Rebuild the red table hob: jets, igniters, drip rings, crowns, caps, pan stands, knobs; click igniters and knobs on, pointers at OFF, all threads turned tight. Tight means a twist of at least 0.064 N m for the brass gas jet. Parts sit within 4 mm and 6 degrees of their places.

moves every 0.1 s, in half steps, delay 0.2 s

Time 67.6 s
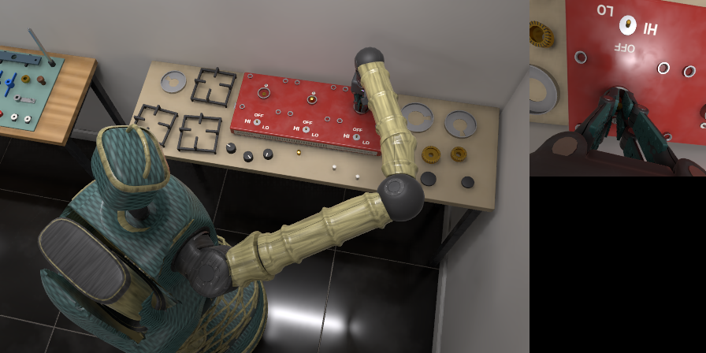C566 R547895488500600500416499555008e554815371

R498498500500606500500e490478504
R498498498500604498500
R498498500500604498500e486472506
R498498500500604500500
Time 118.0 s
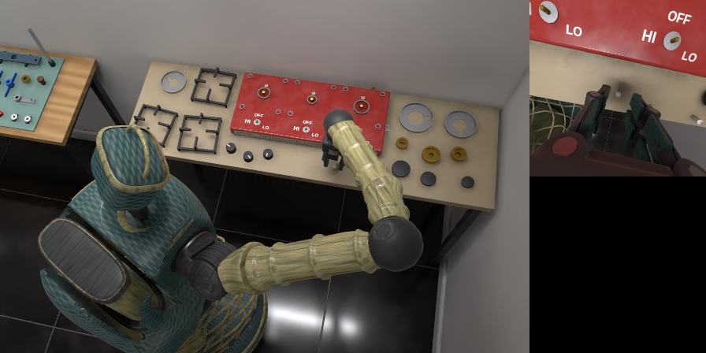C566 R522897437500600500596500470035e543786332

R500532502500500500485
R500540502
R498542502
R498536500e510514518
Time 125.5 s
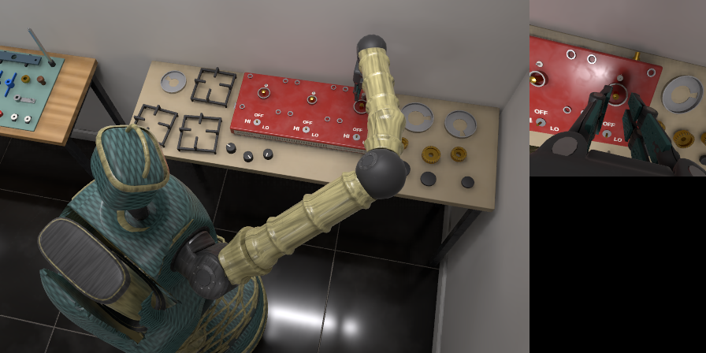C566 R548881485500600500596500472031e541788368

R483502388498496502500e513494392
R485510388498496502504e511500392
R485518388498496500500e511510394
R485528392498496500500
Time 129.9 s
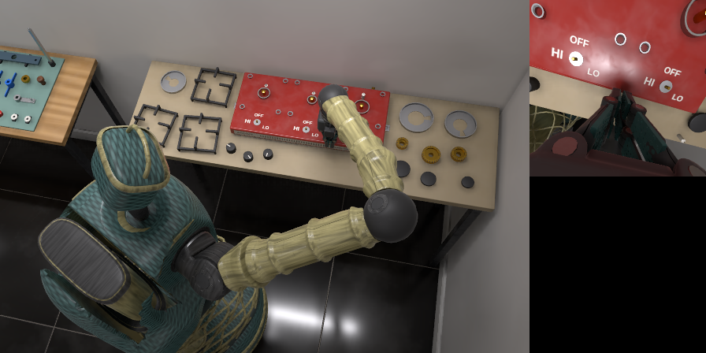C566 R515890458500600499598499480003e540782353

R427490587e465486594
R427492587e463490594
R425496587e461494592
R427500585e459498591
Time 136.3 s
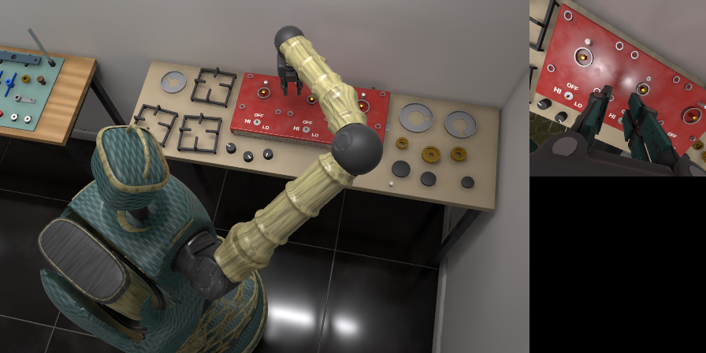C566 R494873489500600500600500503029e531780378

R585500419498478500500e545526405
R585504421498480500500e541530407
R585508421498480498503e539534406
R587510419498478498500e535538406
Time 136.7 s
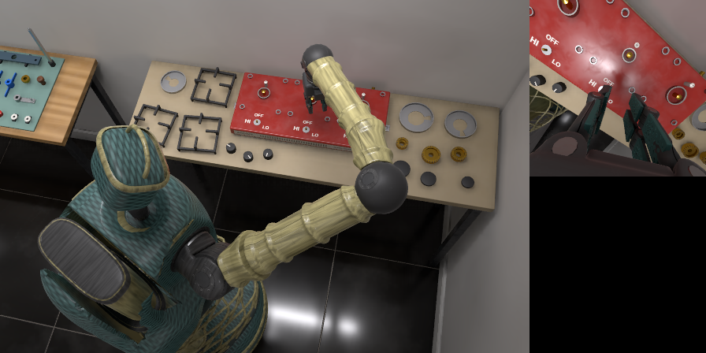C566 R513873471499600500598500520032e542786356

R585512419498478500500e529540408
R585516421498480500500e525544408
R585520421498480500500e523548410
R583524423500478498500e519550414
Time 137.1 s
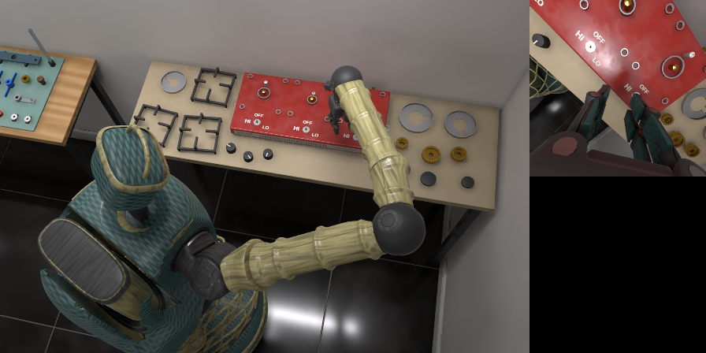C566 R532875453499600500593500536035e549795334

R581530425500480498500e515550420
R577536429498482500500e513552428
R571542435498482500500e511552436
R561548443498484498500e507546446
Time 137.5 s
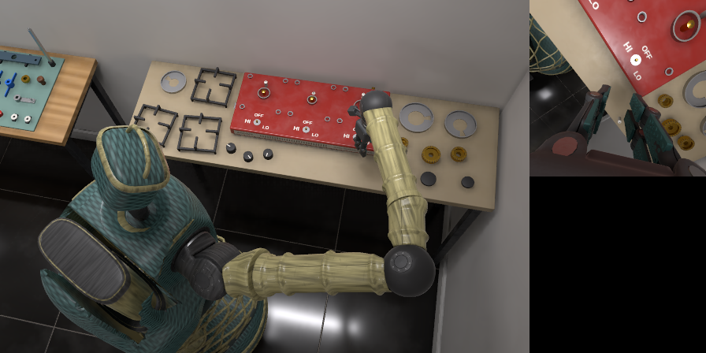C566 R550881436499600501587500550035e553807316

R551546453498488498500e505538456
R538542464498490498500
R526536476500494498500
R516528484500496498500
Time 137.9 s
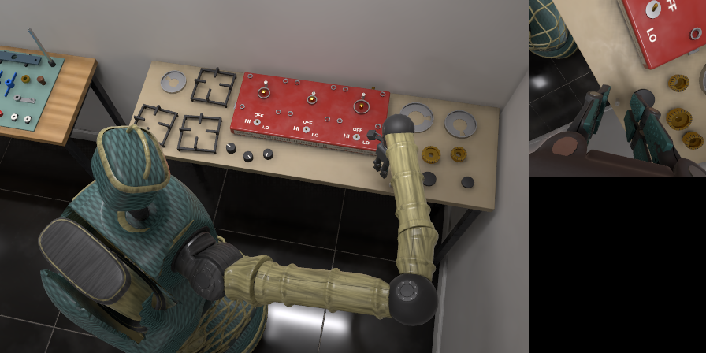C566 R563891424499600500581501559035e554816306

R508518492
R502510498
R500506500500500500500
hold
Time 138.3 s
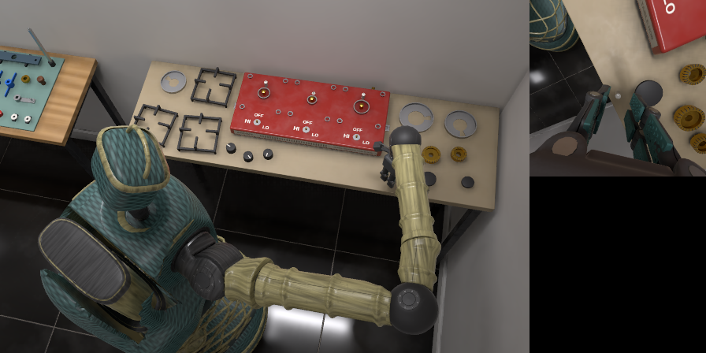C566 R567897421500600500579500561035e554818304

hold
hold
hold
hold
hold
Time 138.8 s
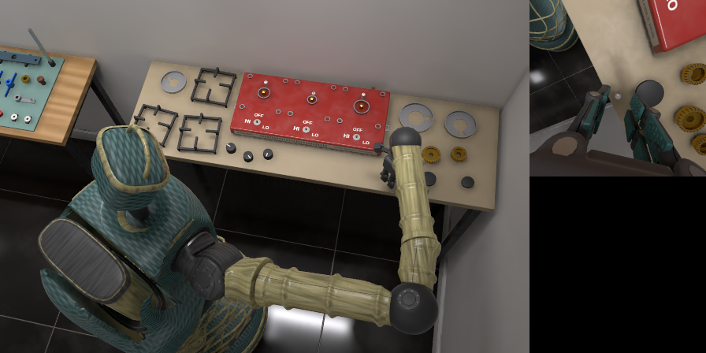C566 R567898421500600500579500561035e554818304

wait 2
R498514500500500500491
R498530500500500500485
R500540500
R500540500e506516504
R500534500e506516504
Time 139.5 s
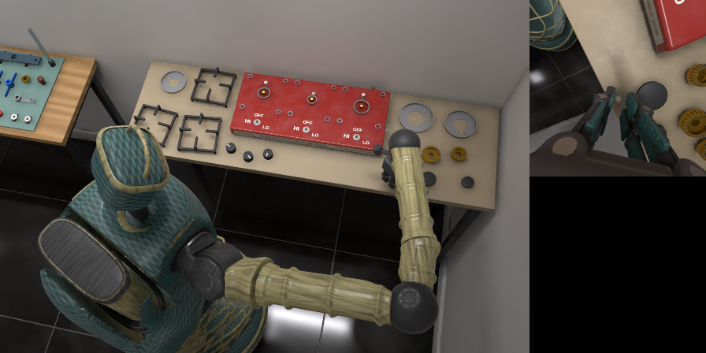C566 R567903421500600500579500561020e555820305

R500526500
R498514500
hold
hold
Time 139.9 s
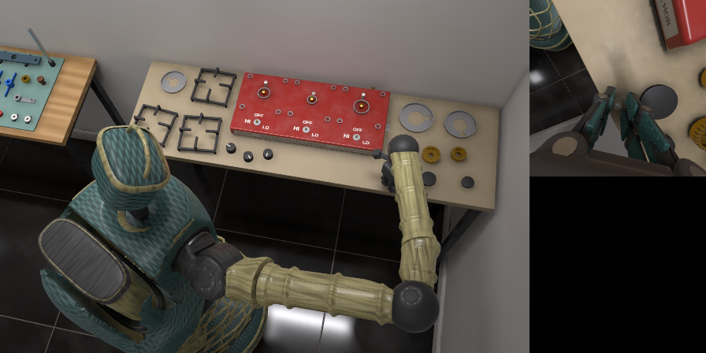C566 R567909421500600500579500561020e556822306

R498498500500500500480
hold
hold
hold
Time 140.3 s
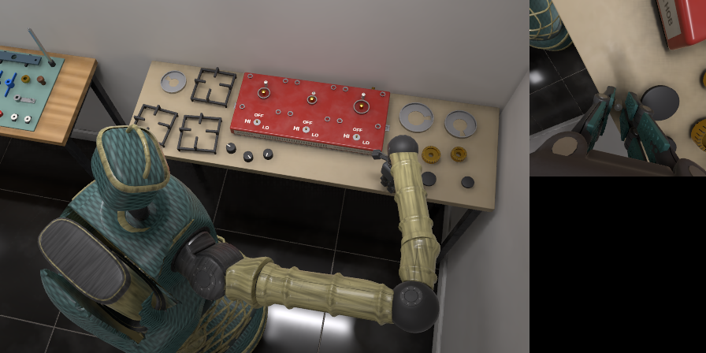C566 R567909421500600500579500561005e556822305

hold
hold
R498490504
R494480508500498500500
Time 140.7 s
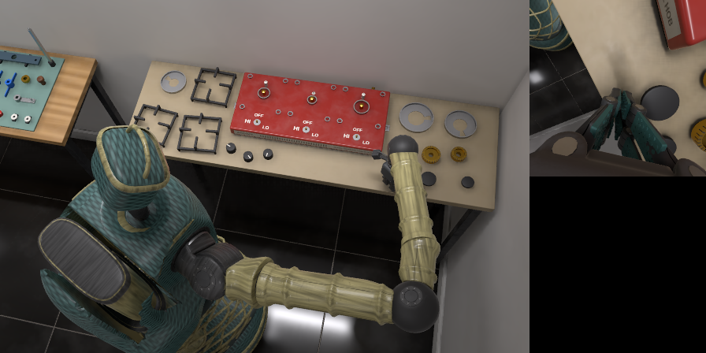C566 R567909421500600500579500561003e556822305

R488470516500496500500
R482462526500494500500
R473454540500490500500
R463450552500488500500e499468546
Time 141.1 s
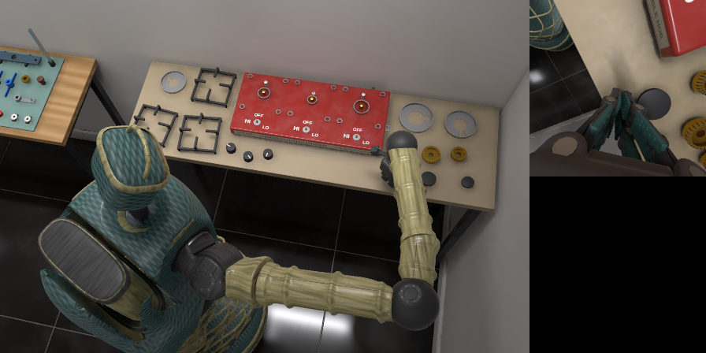C566 R565903424500600500577500564003e555818308

R453450565500486500500e499464560
R447454575500482500500e497460572
R441460583500480500500e495460584
R437468589500478500500e493462590
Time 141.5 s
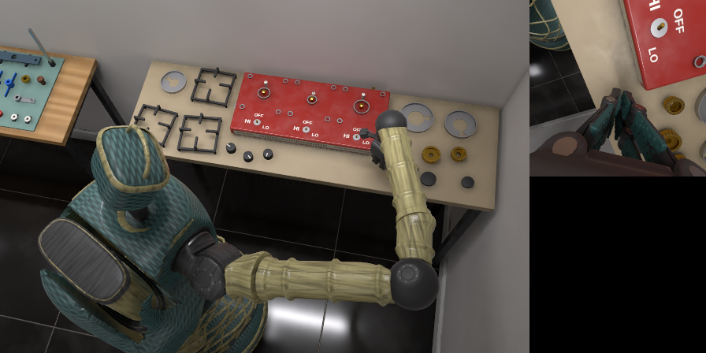C566 R555893438500600500569500572003e555810321

R433476593500478500500e491468596
R433482593502478500500e489474596
R433488595502478502500e487478598
R433492595502478502500e483484600
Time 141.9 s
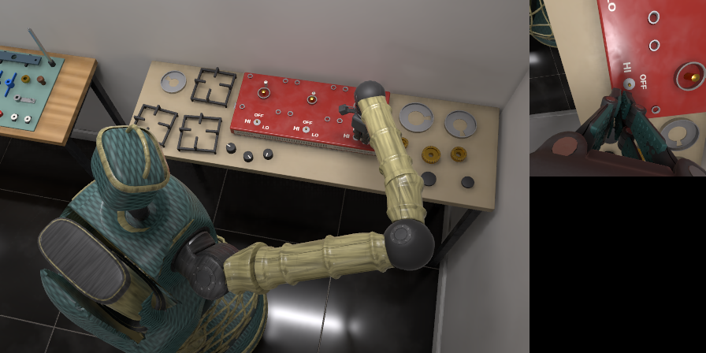C566 R541887458500600499556501583003e553802343

R433496595502478500500e481490600
R433500593502478500500e479496600
R433504591502478500500e475498598
R437510587502478500500e475504592
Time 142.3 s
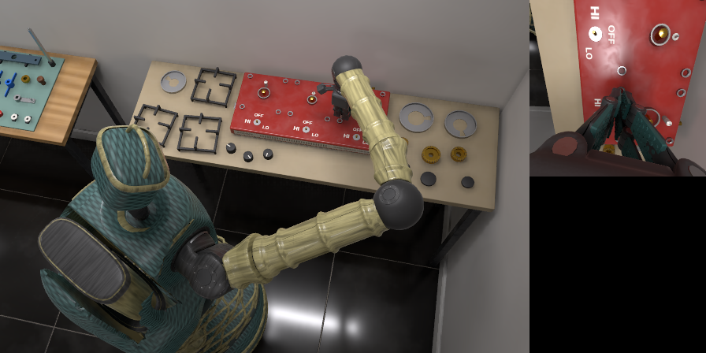C566 R526886479500600499541501591003e548800366

R443512581502480500500e475508586
R451516571502482500500e475510578
R459518555500486500500e481514562
R469518542500490500500
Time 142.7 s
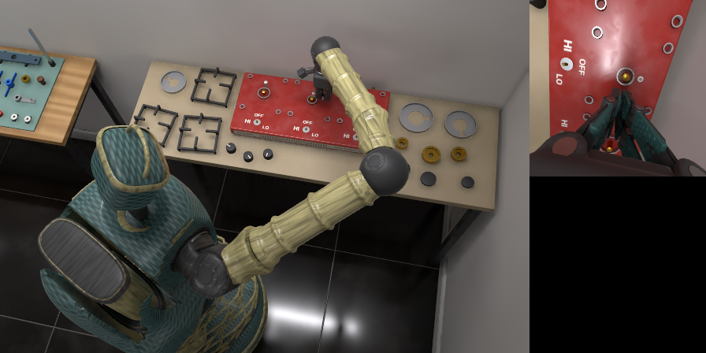C566 R513889497500600499527501596003e542801385

R482514528502494500500
R488510518502496500500
R494506510
hold
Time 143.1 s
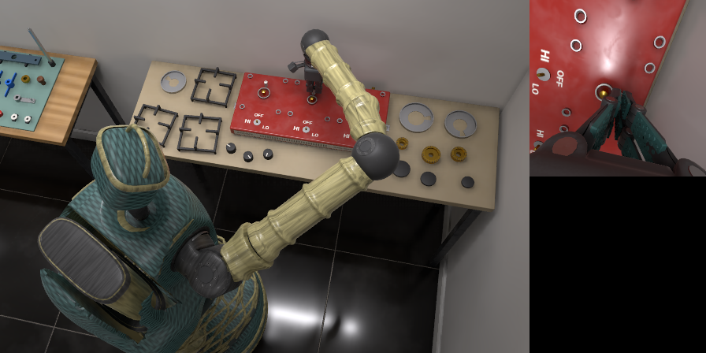C566 R508892504500600500521500598003e539803393

hold
R498500500
hold
R500502500
hold
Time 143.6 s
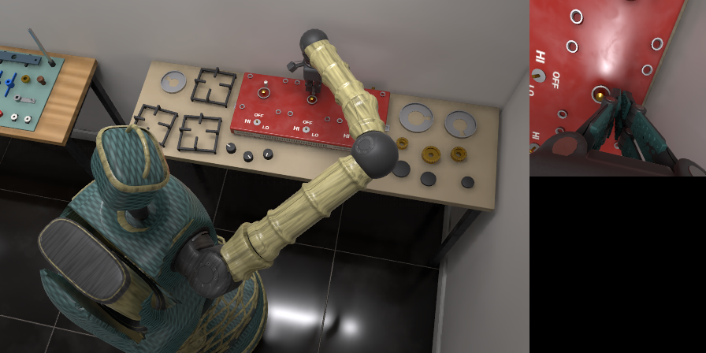C566 R507892505500600500521500598003e539803394

hold
hold
R498506500
R500514500
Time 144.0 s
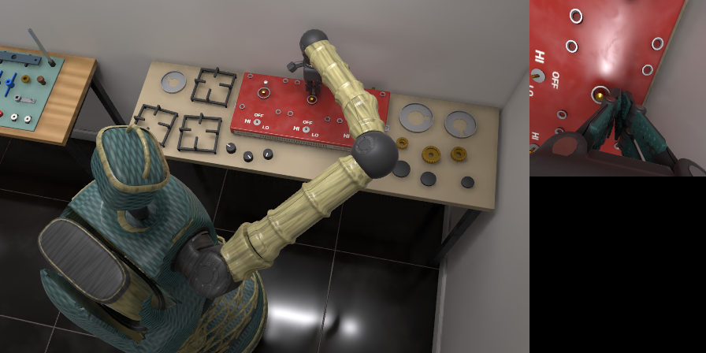C566 R508893505500600500521500598003e539803394

R500516500
R500514500
R500514498
R500512498
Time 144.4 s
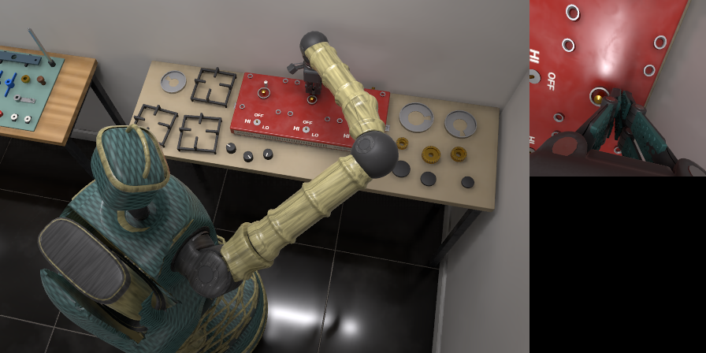C566 R508896505500600500521500598003e540804395

R500518500
R500522500
R500522498
Re506514502
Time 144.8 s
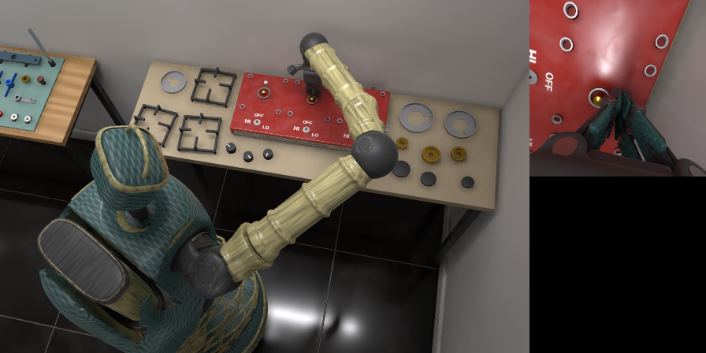C566 R508896505500600500521500598003e540804395

hold
hold
R500510500
R500502500
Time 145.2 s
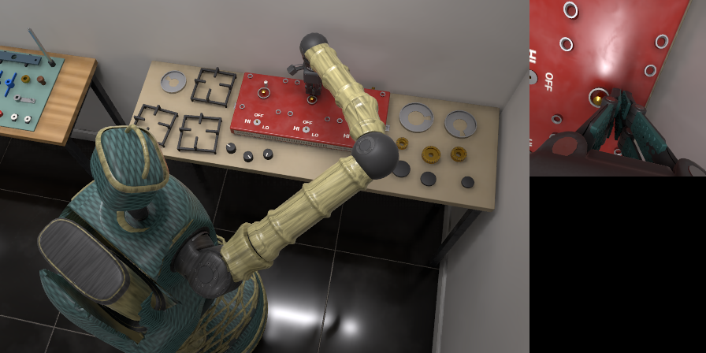C566 R508896505500600500521500598003e540805395

R500498498
R500496498
hold
hold
R500494500500500500519
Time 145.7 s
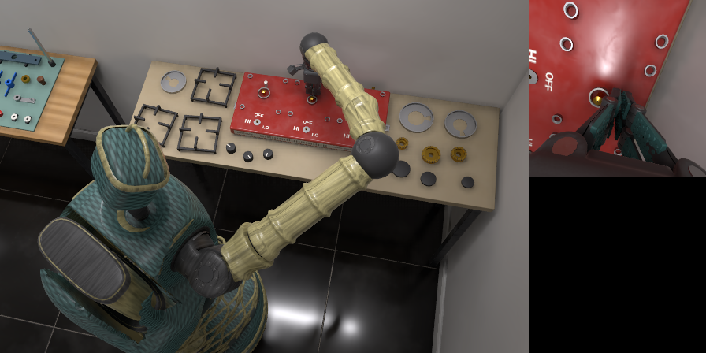C566 R508896505500600500521500598003e540805394

hold
hold
hold
hold
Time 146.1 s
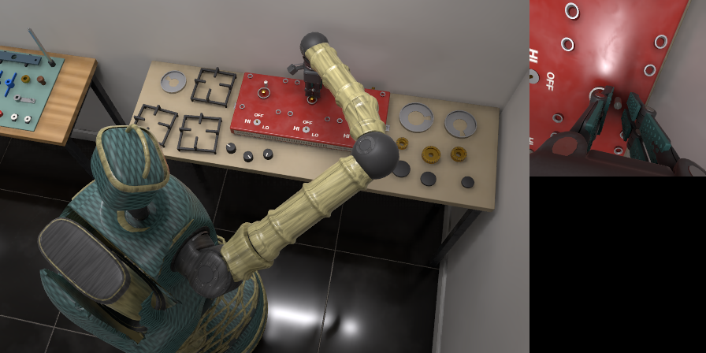C566 R508895505500600500521500598025e540804394

hold
R498492500
R500482500
R504470498500502500500
R510460496500506500500e498488488
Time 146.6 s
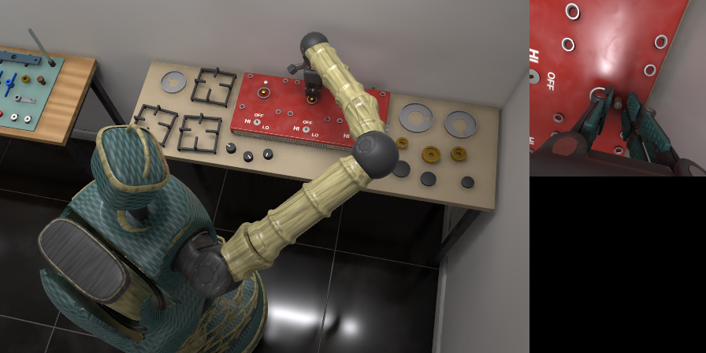C566 R508894505500600500521500598025e540803394

R524454494500514500500e500484480
R540452491500522500497e502482474
R560456485500534500500e506482468
R576466479498544500500e508486464
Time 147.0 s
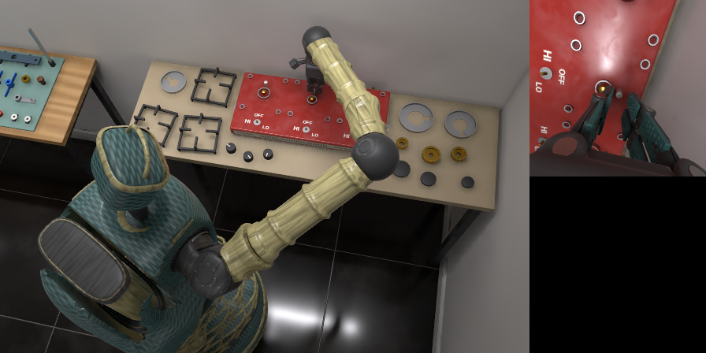C566 R512885504500600500529500596025e540800389

R592478475498554500500e510490462
R602490473500560498500e514496462
R606500471500562498500e514500464
R608508471500562498500e514504468
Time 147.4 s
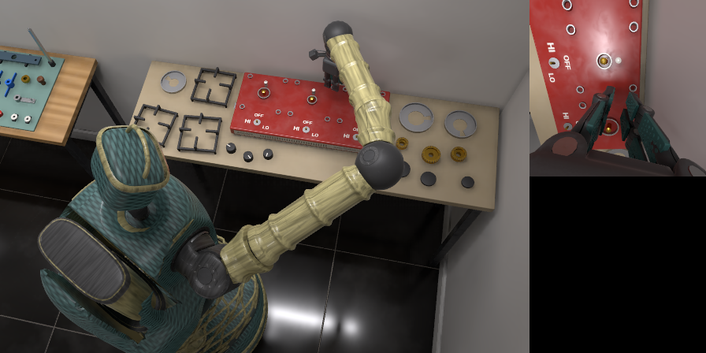C566 R530879499499600500561501579022e542798381

R608518471500562498500e514508474
R606526471500562498500e512510480
R600536473500560498500e512516486
R594542475500554498500e514522490
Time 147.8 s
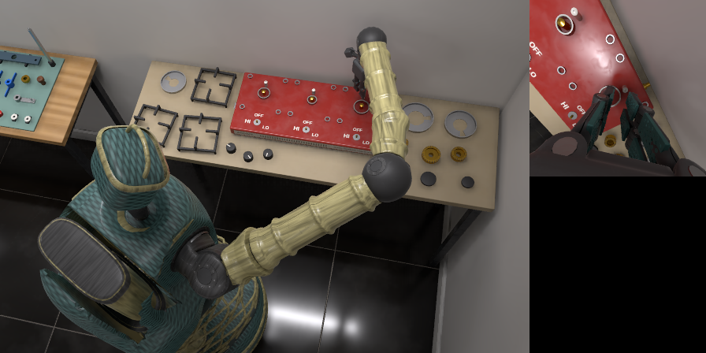C566 R554881493500600500591500542022e546800375

R582550477500546498500e514526496
R566556481500540498500
R548554487500530500500
R534546492500520500500
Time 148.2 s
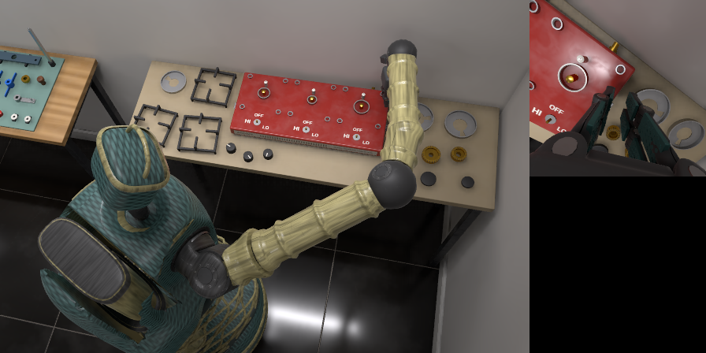C566 R574892487500600500600500503022e549805374

R520536494500512498500
R510524496500506498500
R502512498
R500506500
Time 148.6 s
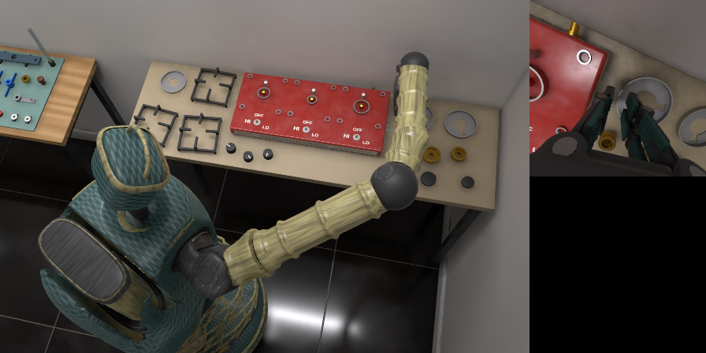C566 R581901485500600500599500489022e550809375

hold
R500502500
hold
hold
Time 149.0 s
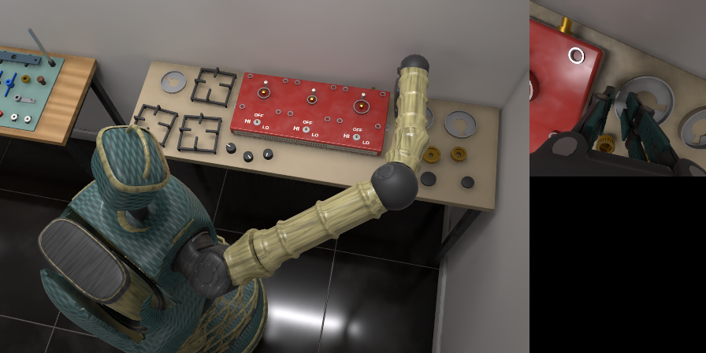C566 R581903485500600500599500489022e550809375

hold
R498514500500502500500e506512500
R498530498
R500538498
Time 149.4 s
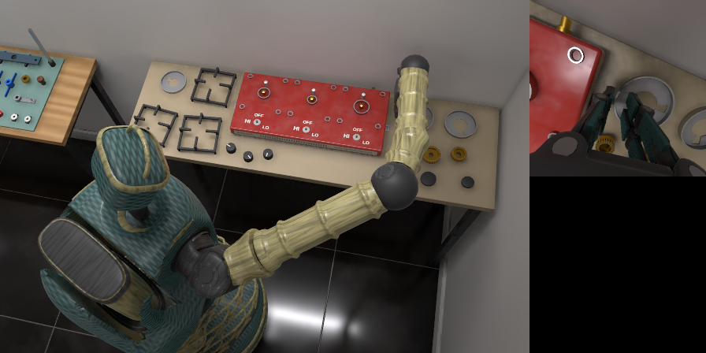C566 R581904485500600500599500488022e550810375

R500528500
R498514500
hold
hold
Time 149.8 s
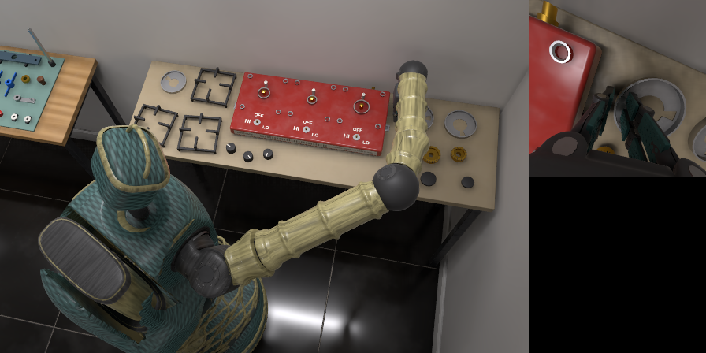C566 R581910485500600500599500488022e551813376

R500500500500500500478
hold
hold
R498498500
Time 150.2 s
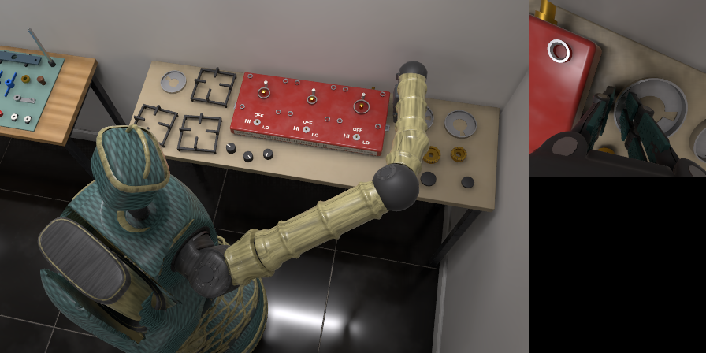C566 R582911485500600500599500488007e551813376

hold
hold
R500488500
R500476500
R496458500500498498500
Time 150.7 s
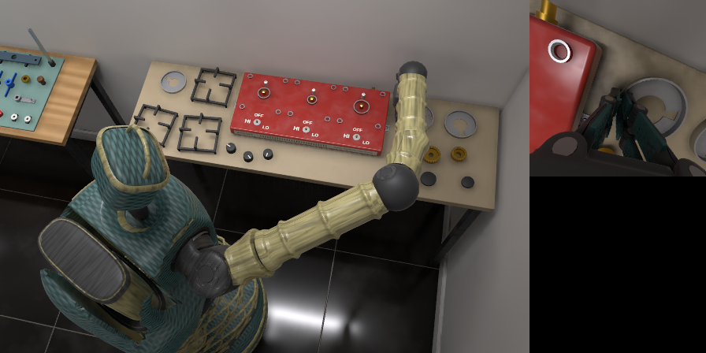C566 R581910485500600500599500488007e551812376

R490444500500492498500e494478488
R478432498500478500500e496476480
R464428492500462502500e496472472
R444430487500442500500e496470466
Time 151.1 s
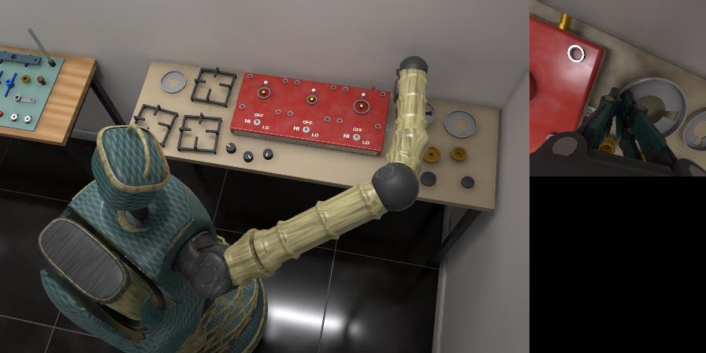C566 R580901485500600500600500493007e550808373

R426444483498424500500e498478464
R412462481498410500500e502486464
R408480479498404502500e506496466
R410498479498406502500e508504472
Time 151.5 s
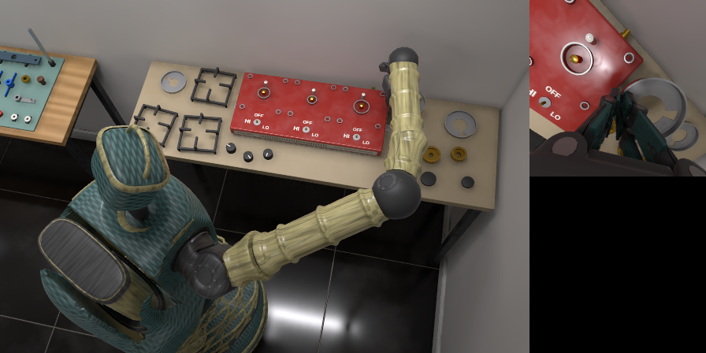C566 R567887481501600500591499541007e550802364

R420512481498416502500e508510478
R438518485500436502500e508514488
R456520489500454502500e508514492
R474516494500472502500
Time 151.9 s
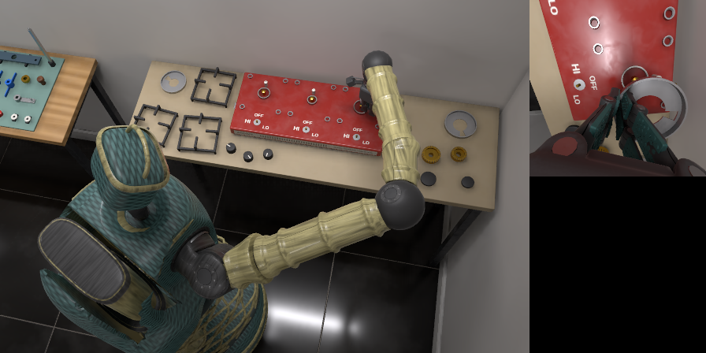C566 R548887477501600500546500589007e551804360

R486512498500488502500
R494504500500496500500
hold
hold
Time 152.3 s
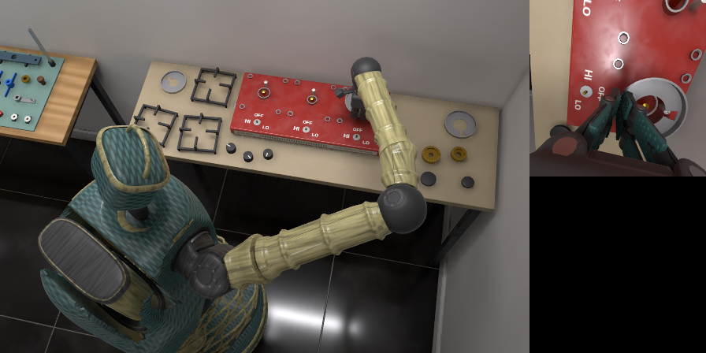C566 R543890476500600500529500596007e552805359

hold
R500500500
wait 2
R500512500500502500500
R500524500
R500528502
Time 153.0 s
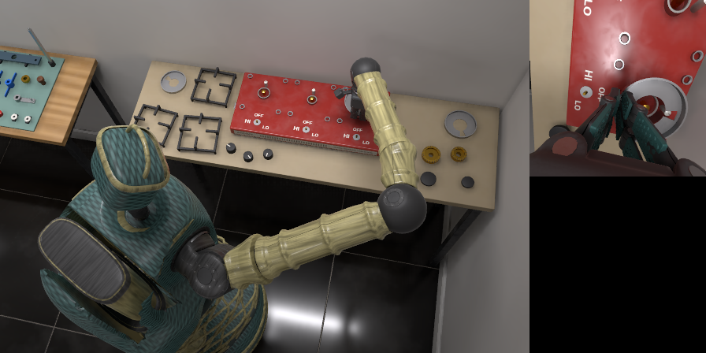C566 R543891476500600500529500596007e552805360

R500526500
R498522500
R498516500
R500508500
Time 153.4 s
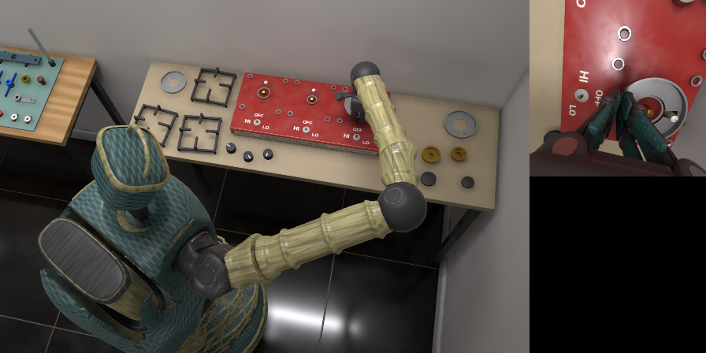C566 R544897476500600500529500596007e553807361

hold
hold
R500500500
hold
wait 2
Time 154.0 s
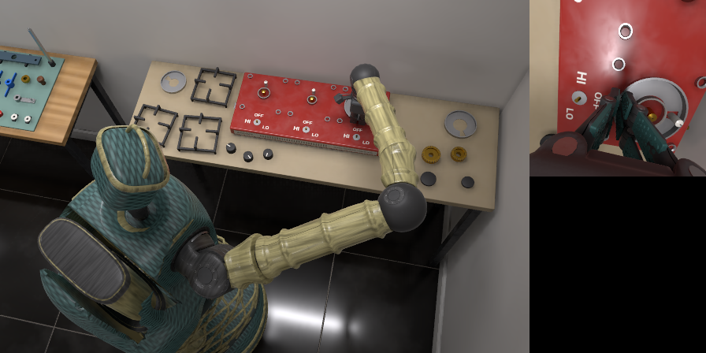C566 R544898476500600500529500596007e553807361

R498500500500500500510
hold
hold
hold
hold
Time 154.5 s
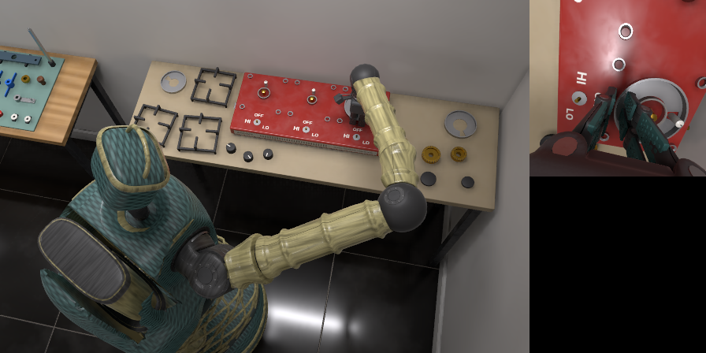C566 R544898476500600500529500596017e553807361

hold
R498492502
R496484502
R492476504
R484470506500498500500
R468464510500494500500
R454460513500490500500
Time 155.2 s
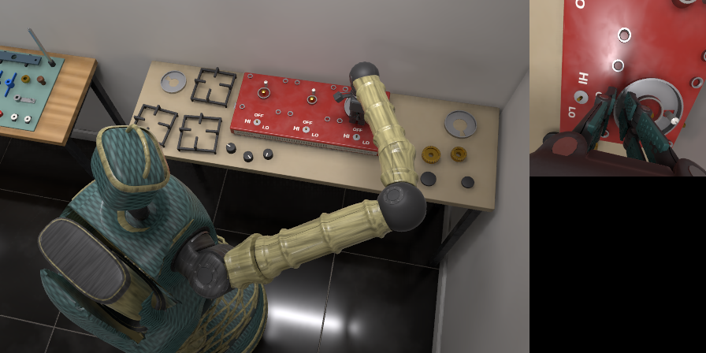C566 R542894476500600500529500596017e552805361

R438462519500488500500e488482520
R424468523500486500500e486484530
R412478527500482500500e479480540
R402482531500480500500e475480548
